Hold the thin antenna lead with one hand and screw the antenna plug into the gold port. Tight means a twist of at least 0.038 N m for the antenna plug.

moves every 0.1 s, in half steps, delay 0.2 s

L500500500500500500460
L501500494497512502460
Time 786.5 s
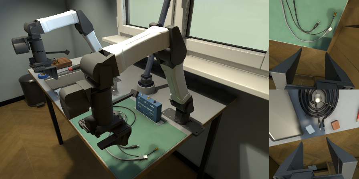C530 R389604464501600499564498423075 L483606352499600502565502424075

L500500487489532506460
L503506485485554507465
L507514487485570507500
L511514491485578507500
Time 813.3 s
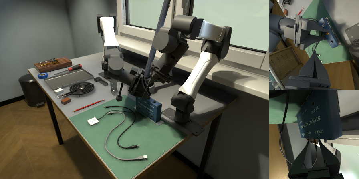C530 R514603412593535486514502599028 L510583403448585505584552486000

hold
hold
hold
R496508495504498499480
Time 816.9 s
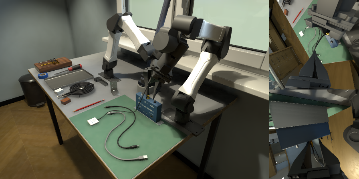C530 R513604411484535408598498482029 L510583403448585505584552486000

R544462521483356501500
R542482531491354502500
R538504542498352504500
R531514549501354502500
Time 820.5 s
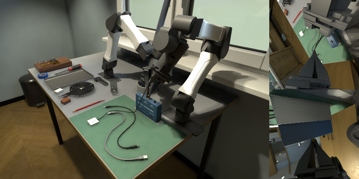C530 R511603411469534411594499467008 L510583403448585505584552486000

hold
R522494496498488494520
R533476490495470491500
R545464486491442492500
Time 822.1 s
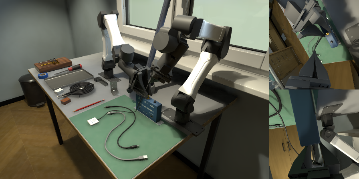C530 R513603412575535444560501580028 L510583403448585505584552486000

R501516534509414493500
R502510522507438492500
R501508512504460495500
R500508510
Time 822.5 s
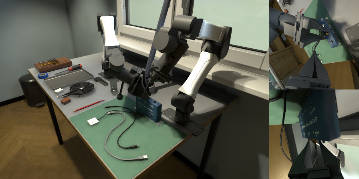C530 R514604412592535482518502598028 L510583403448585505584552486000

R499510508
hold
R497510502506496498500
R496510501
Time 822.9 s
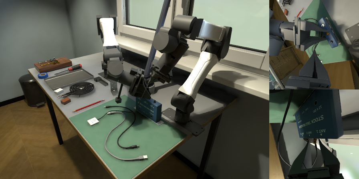C530 R514603412594534493506503600028 L510583403448585505584552486000

hold
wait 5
R493496491496504501480
R488482481488512504500
R494468466487532500500
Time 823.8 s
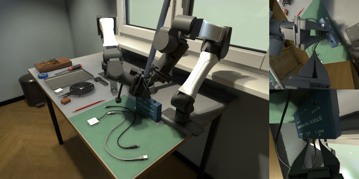C530 R514603413594534494506502600028 L510583403448585505584552486000

R498456451486556495500
R494450446487584493500
R484450444490608487497
R471454446491628485500
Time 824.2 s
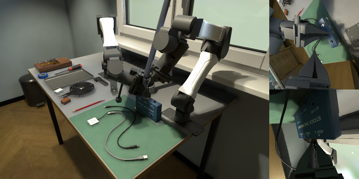C530 R514603413593534485515502599008 L510583403448585505584552486000

R460458452494642482500
R453466463495650484500
R446476473499652486500
R444498483502652493500
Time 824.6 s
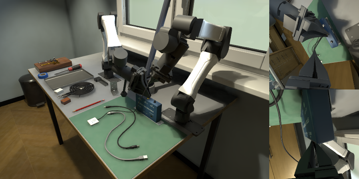C530 R514603412576534444559501581008 L510583403448585505584552486000

R441516493506650498500
R442524504505648504500
R447526513504640505500
R455524517503628508500
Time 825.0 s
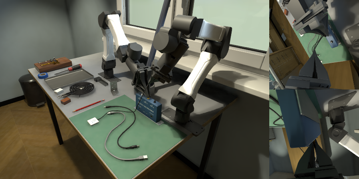C530 R513603411538534414592499540008 L510583403448585505584552486000

R466520519503610508500
R484516512502582506500
R501514507501554502500
R506512505500532500500
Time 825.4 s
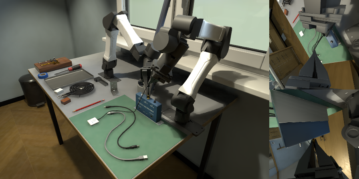C530 R511603411481535408598499480008 L510583403448585505584552486000

hold
hold
hold
R522494496498488494521
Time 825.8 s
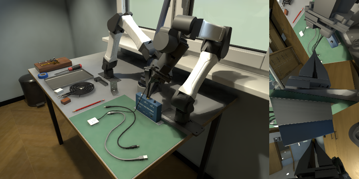C530 R511603411466534413593499463008 L510583403448585505584552486000

R533474490493470491500
R546464487491442492500
R549456492486416495500
R552448498483390498500
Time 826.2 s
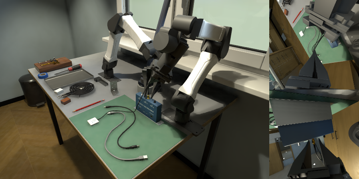C530 R512603411469535411594498466029 L510583403448585505584552486000

R552448505483372501500
R547452512481362502500
R546460523483356501500
R542480531490354500500
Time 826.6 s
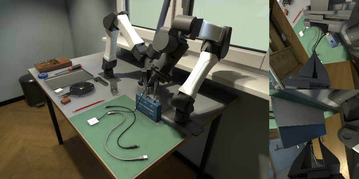C530 R513604412507536407600498507029 L510583403448585505584552486000

R538506539497352502500
R530516548501354502500
R520520555504356499500
R516522553506364498500
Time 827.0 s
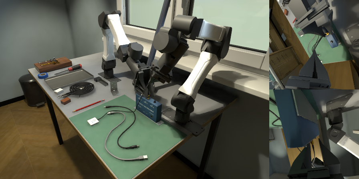C530 R513603412556534425580500560029 L510583403448585505584552486000

R508520549509374495500
R503516543508394494500
R501512534509414493500
R502510522507440492500
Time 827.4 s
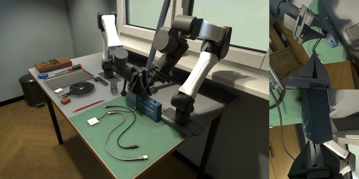C530 R513604412587536465537502593029 L510583403448585505584552486000

R503508510505460494500
R502510509
hold
hold
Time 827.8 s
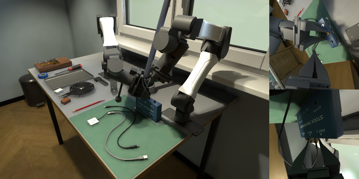C530 R514603412594534490510503600029 L510583403448585505584552486000

R496510505504496499500
hold
hold
hold
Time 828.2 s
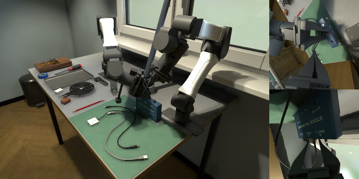C530 R514603413594534494506502600029 L510583403448585505584552486000

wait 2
R496490498499502498479
R494474492495508496500
R498464474490530497500
R497454454486556495500
R492450448485584494500
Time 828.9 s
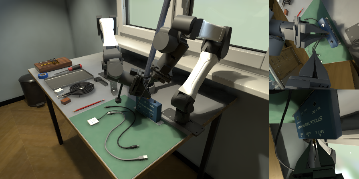C530 R514603413594533494507501600008 L510583403448585505584552486000

R481450444489608489500
R471454446492628486500
R462460454495642484500
R453466463495650484500
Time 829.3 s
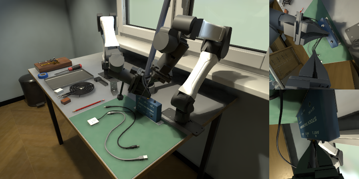C530 R514603412588534467535502594008 L510583403448585505584552486000

R448478472497652487500
R444498483501652492500
R441518493506650498500
R442524504505646504500
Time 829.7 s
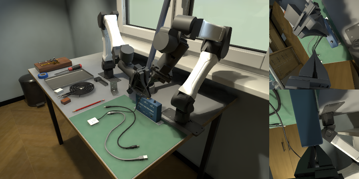C530 R513603411556534424580500559008 L510583403448585505584552486000

R444526513505640506500
R455524517505628509500
R468520517503610508500
R484516512501582504500
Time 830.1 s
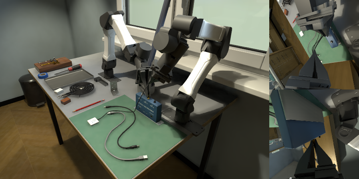C530 R512603411512535407599498512008 L510583403448585505584552486000

R501512504500554503500
R507512502500532500500
hold
hold
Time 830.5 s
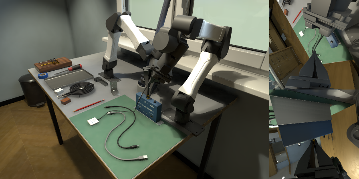C530 R511603411469534411594499467008 L510583403448585505584552486000

hold
R522492493498488494520
R533474487494470489500
R545464486490442490500
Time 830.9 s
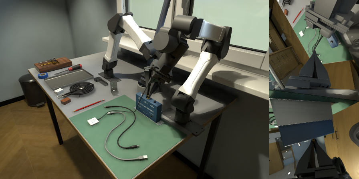C530 R511603411465534413593498462008 L510583403448585505584552486000

R550456489487414493500
R549448498483390498500
R549450505483372501500
R548454513481362502500
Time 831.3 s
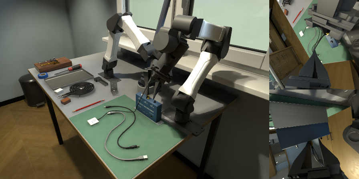C530 R513604411479535409597497476028 L510583403448585505584552486000

R544462524482356504500
R541482534490354503500
R538504542497352502500
R531514549501354502500
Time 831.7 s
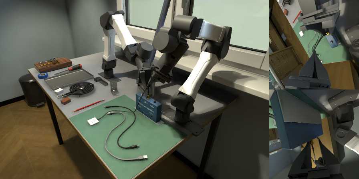C530 R513603411532535412594499534028 L510583403448585505584552486000

R520518555504358499500
R515520552506364495500
R510520548508374494500
R505518542509394493500
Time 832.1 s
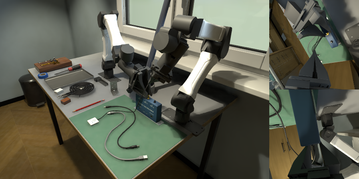C530 R513604412575535444560501580028 L510583403448585505584552486000

R501512534507414492500
R503508523505440494500
R501506512504460495500
R499508508
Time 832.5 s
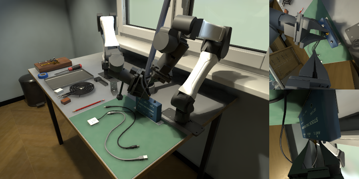C530 R513604412592535482518502598028 L510583403448585505584552486000

hold
hold
R496512505
hold
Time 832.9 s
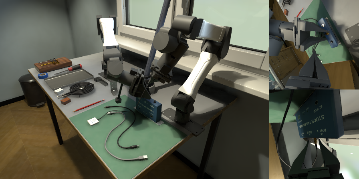C530 R514603412594534492507503600028 L510583403448585505584552486000

hold
hold
hold
hold
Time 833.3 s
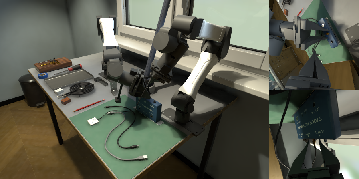C530 R514604413594534494506502600028 L510583403448585505584552486000

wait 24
R495490484497506500480
R492472471490516500500
R497462460488534497500
R499454450484556495500
R494450446482582494500
R484450444485608491500
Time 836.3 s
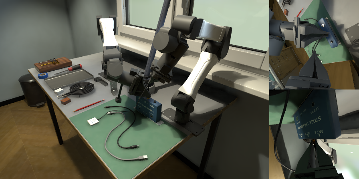C530 R514603413594533491510499599008 L510583403448585505584552486000

R472454448489628486500
R463458453492642483500
R455466462495648484500
R448476472496650485500
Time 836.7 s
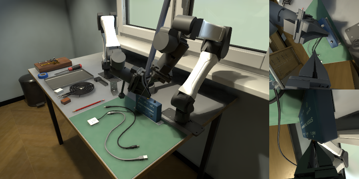C530 R514603412583534455547501588008 L510583403448585505584552486000

R444496483501650492500
R441516493504650499500
R443524501505648504500
R446524512505642506497
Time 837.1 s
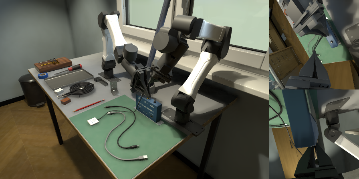C530 R513603411544534417588499547008 L510583403448585505584552486000

R454522516503628508500
R467520516502610509500
R485516509499582506500
R500512503500554503500
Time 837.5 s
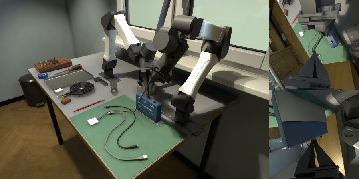C530 R512603411492535407600498491008 L510583403448585505584552486000

R506512501500532500500
hold
hold
hold
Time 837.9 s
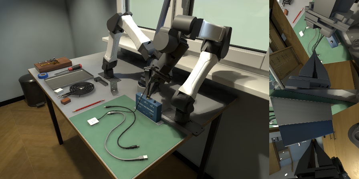C530 R511603411467534412594500465008 L510583403448585505584552486000

R521492491497488492521
R532474485493470488500
R543464484490442490500
R547456489488416494500
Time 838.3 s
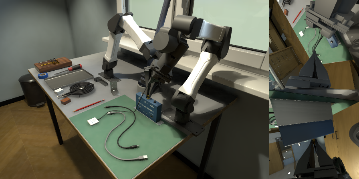C530 R511603411465534413593499463028 L510583403448585505584552486000

R549448498485392497500
R549450505483372501500
R547454514481362502500
R544462524482354504500
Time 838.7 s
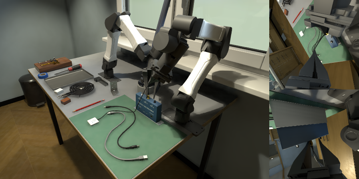C530 R513604411494536407600498493029 L510583403448585505584552486000

R543482532490352503500
R539504541497352502500
R531514549501354502500
R520518555504356499500
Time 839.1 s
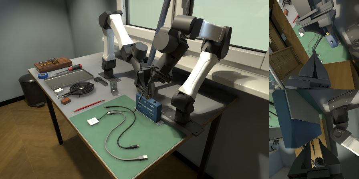C530 R513603411545535418588499547029 L510583403448585505584552486000

R515520552508364497500
R510520548508374494500
R504518545509394493500
R503514536508414491500
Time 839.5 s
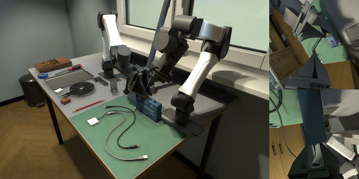C530 R513604412582536455548502588029 L510583403448585505584552486000

R502510522507440492500
R500506510504462495500
R499508508
hold
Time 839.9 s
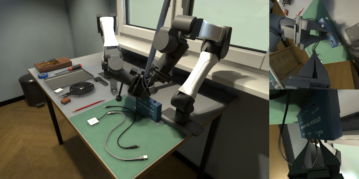C530 R514604411593534487513502599029 L510583403448585505584552486000

R498510507506492498500
hold
hold
hold
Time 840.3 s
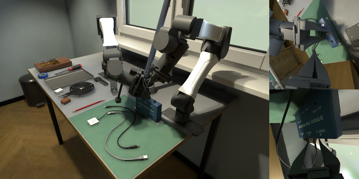C530 R514603413594534493507502600029 L510583403448585505584552486000

hold
hold
hold
hold
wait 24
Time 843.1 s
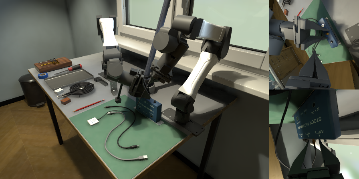C530 R514604413594534494506502600029 L510583403448585505584552486000

R497498490496500498479
R497486480490506497500
R500470464488528497500
R499456450485556494500
R494450446485584491500
R483448442487610490500
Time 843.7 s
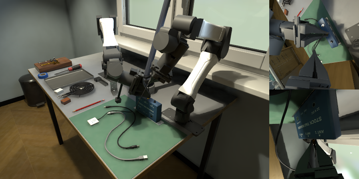C530 R514603413594533491509500600008 L510583403448585505584552486000

R473452445492630486500
R462458451493642485500
R454466460495650484500
R447476471497652487500
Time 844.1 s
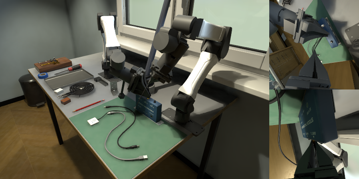C530 R514603412583534456547501588008 L510583403448585505584552486000

R444496480501652492500
R443516491504652499500
R443524501505648504500
R447526511504642505500
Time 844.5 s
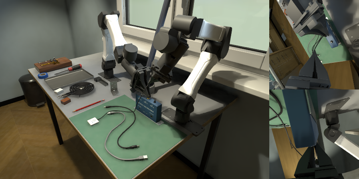C530 R513603411544535417588499547008 L510583403448585505584552486000

R455524514503628508500
R467520516502608509500
R485516509499582506500
R500512503500554503500
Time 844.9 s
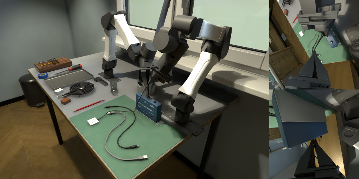C530 R512603411492535407600498491008 L510583403448585505584552486000

R506512501500532500500
hold
hold
R519492492497490492520
